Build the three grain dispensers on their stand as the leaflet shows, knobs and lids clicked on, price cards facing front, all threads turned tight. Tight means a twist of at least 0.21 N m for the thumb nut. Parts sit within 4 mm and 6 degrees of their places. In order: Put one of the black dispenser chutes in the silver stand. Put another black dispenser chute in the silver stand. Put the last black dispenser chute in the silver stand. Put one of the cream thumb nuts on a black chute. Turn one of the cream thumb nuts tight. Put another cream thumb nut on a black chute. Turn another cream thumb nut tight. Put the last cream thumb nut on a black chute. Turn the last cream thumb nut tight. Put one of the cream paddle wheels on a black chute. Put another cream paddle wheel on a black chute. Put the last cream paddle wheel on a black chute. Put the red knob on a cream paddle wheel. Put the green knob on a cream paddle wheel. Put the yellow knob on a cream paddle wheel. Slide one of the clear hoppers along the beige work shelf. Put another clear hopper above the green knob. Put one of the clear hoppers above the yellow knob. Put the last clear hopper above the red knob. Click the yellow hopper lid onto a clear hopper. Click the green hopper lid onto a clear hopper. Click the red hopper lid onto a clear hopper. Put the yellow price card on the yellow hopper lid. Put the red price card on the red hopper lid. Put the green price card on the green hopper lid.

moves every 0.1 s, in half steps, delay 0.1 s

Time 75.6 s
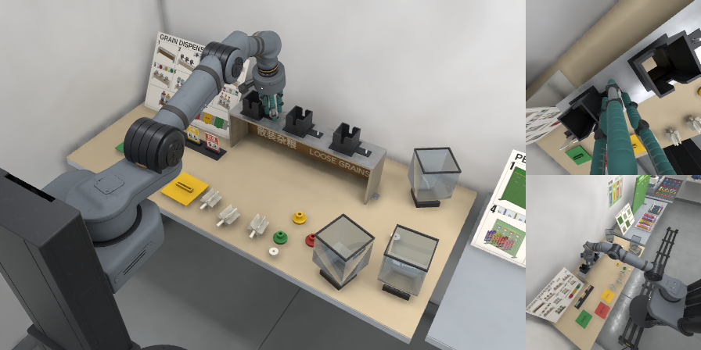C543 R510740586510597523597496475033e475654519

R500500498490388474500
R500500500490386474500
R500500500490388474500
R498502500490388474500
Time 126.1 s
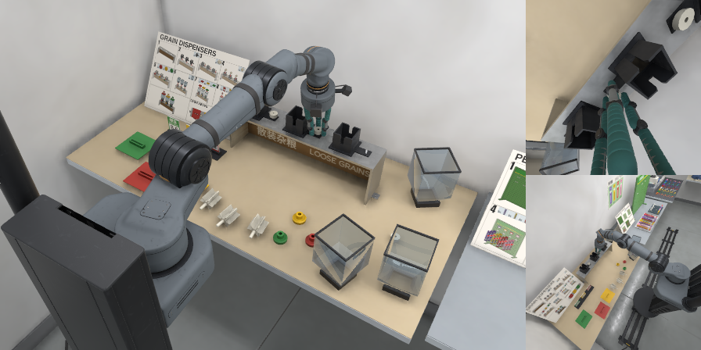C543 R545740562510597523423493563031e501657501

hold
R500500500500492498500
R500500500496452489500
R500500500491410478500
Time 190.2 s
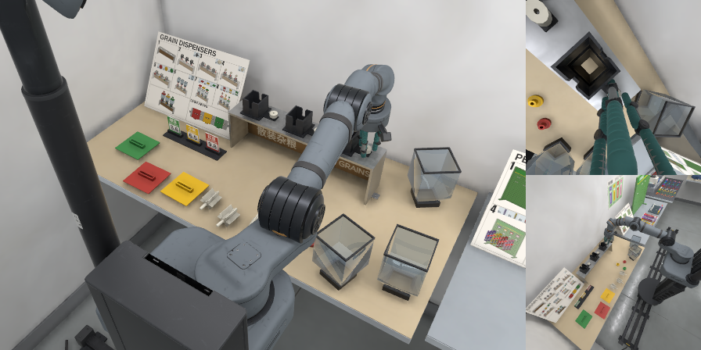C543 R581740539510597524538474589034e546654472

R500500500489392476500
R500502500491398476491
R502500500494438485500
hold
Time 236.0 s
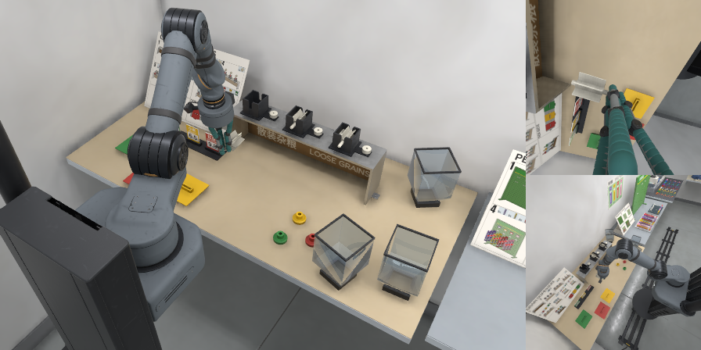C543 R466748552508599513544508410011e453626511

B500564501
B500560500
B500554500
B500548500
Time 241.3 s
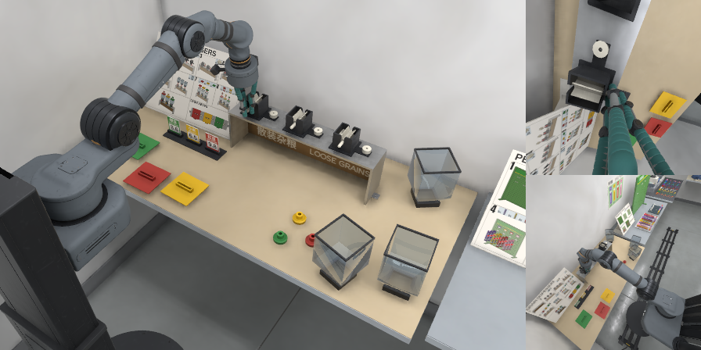C543 R488738586508599513546508411018e451642531

R500498500
hold
hold
hold
hold
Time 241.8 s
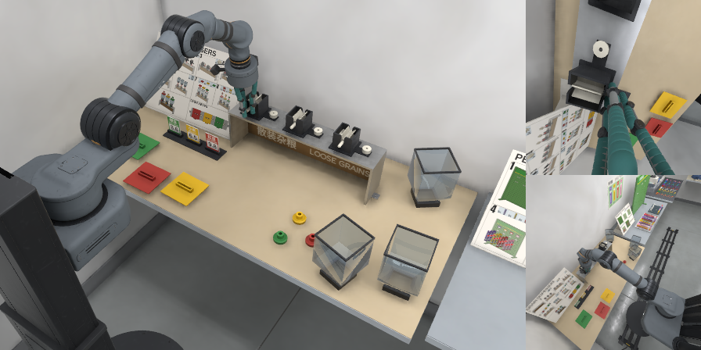C543 R488738586508599513546508411020e451642531

R492482487
R484464473500502500520
R482454469500508500500
R490460470500516500500
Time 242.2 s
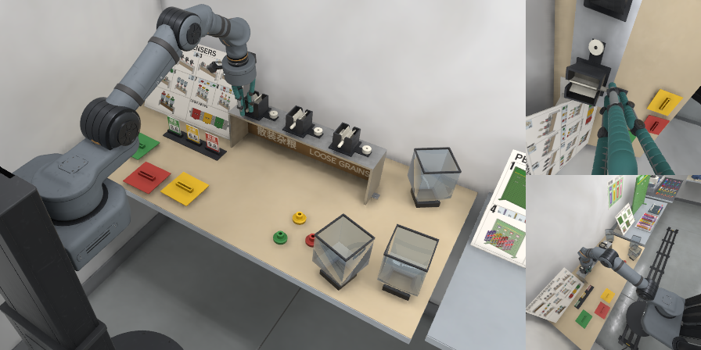C543 R486733582508599514544509411022e449636529

R510484463500528500500
R530510448500540498500
R545528428500554498500
R551536417500562498500
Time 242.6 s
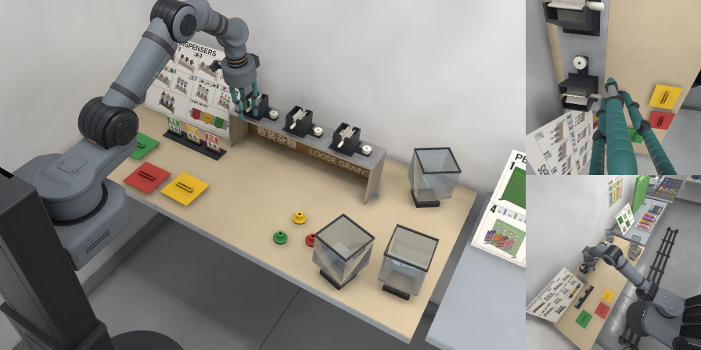C543 R489731572513598512521510403040e448628524

R552542411500566498500
R552544411499568496500
R554542411499568496500
R554542411499568496500
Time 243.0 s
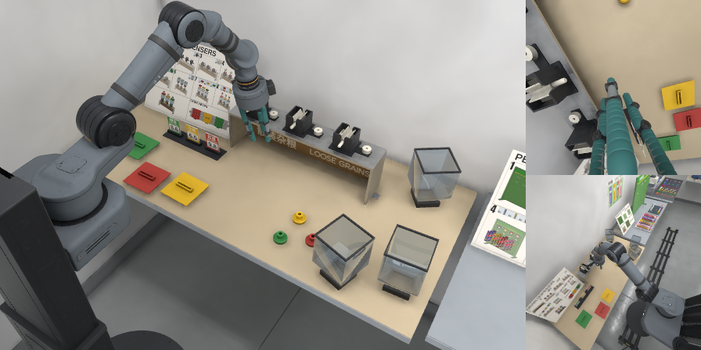C543 R501740553518598505471510405040e453628519

R554542409499568496500
R554542411497566493500
R554542411497568495500
R552542411497568495500
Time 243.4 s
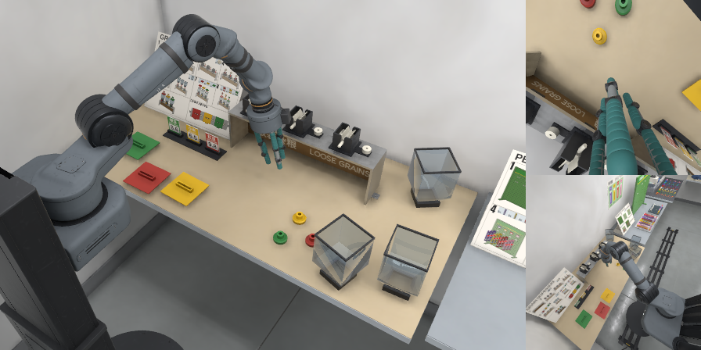C543 R512749533521598494428511431040e461634515

R554542409497568495500
R554542409497566495500
R552542411497566495500
R549542412494566497500
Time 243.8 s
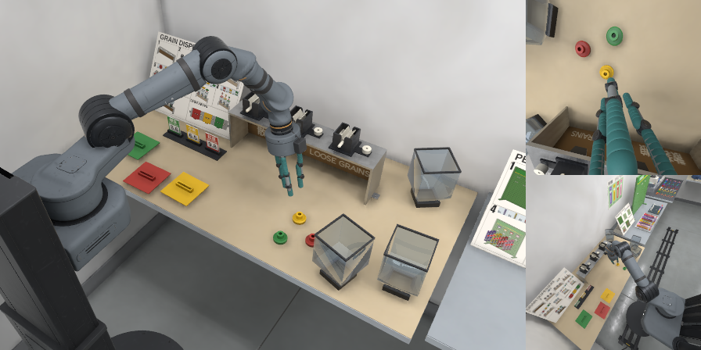C543 R524759513516597483404512475040e471645508

R549540414494566497500
R549540418496562497500
R543534430498552498500
R532526446498540498500
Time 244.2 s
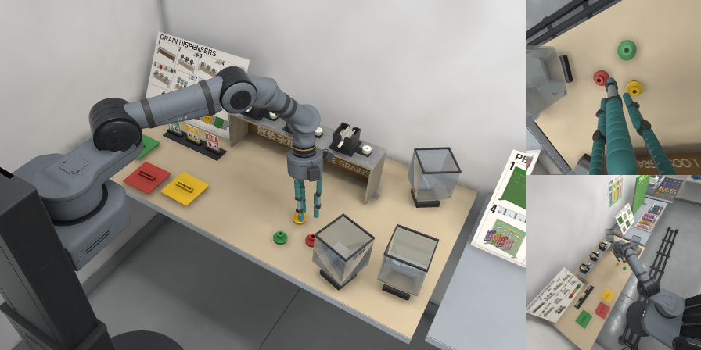C543 R534768494506596474404512523040e483660499

R517514470498524498500
hold
hold
R500500500
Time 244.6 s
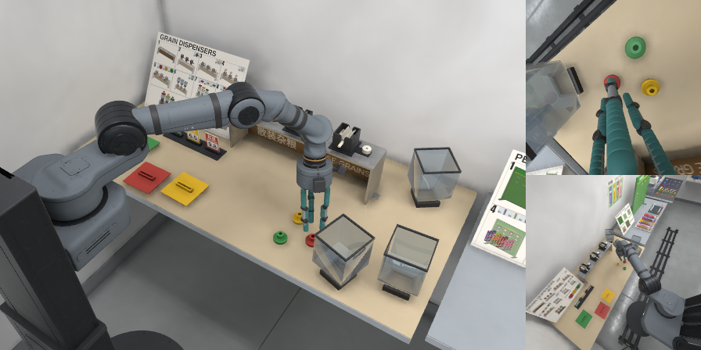C543 R537770488503596473408513537040e488667493

hold
hold
hold
hold
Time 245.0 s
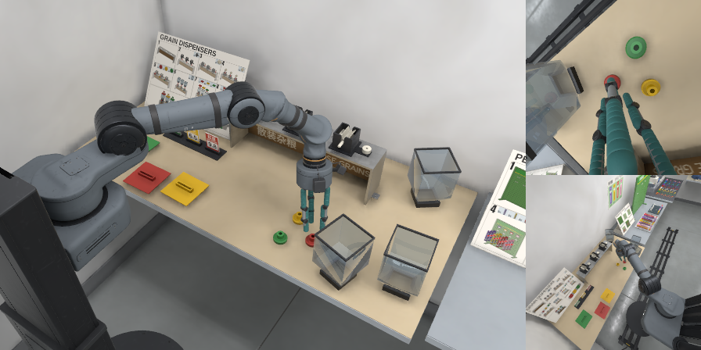C543 R537770488503596473408514537040e487667494

R501520496
R501540492500500498500
R501546494
R500538500
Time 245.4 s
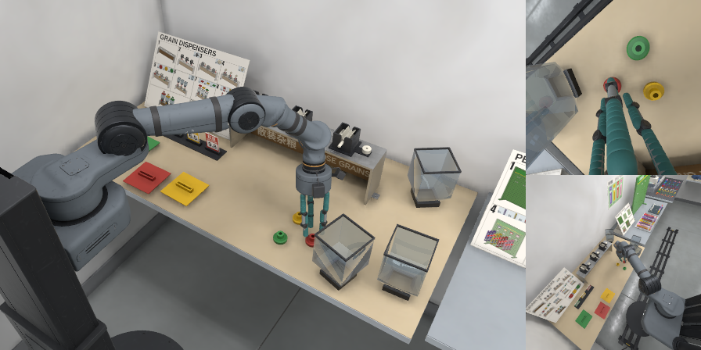C543 R537776487504596473408514537040e488670493

R500522500
hold
hold
R500500500500500500460
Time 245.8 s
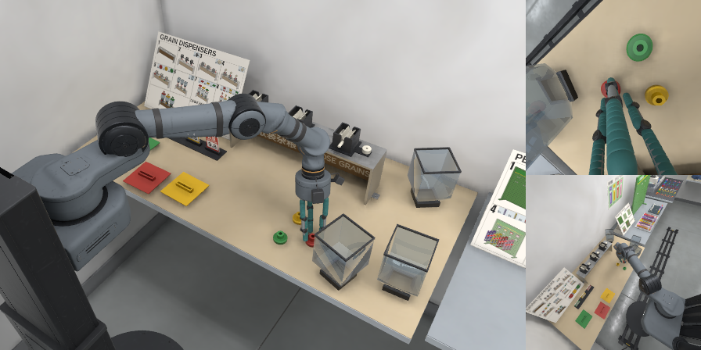C543 R537780487504596473408514537040e488675493

hold
hold
hold
hold
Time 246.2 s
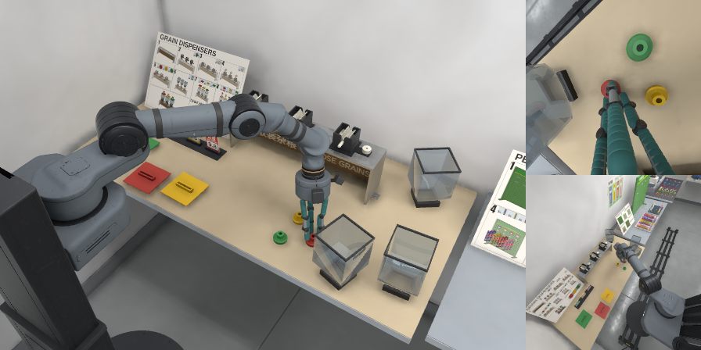C543 R537780487504596472408514537025e488675493

hold
hold
hold
hold
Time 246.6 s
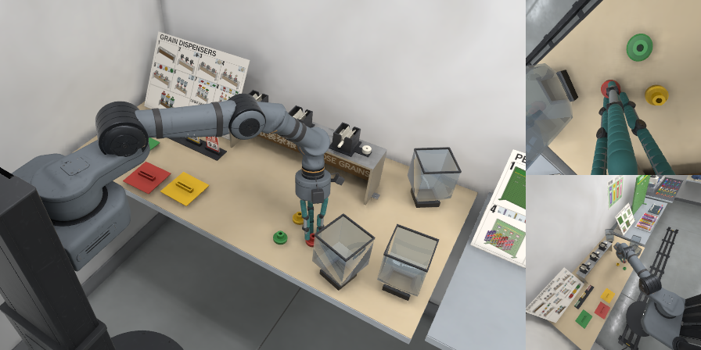C543 R537780487504596472408514537024e488675493

hold
R495472505514500502500
R488444510532500505500
R467438517547500507500
R448450525557500511500
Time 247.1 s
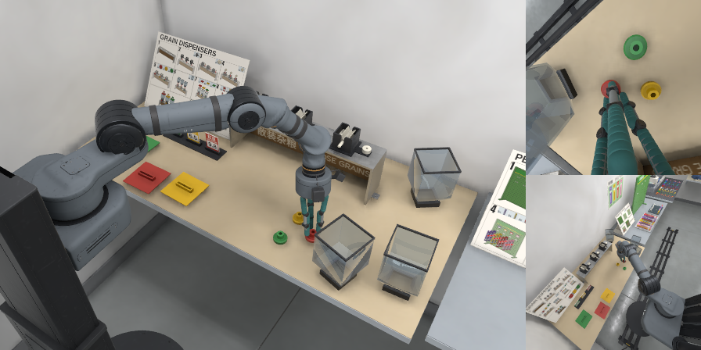C543 R536774488503599483408509538024e488666490

R434466533563500511500
R426482535567500510500
R422496537569502510500
R421502539569502510500
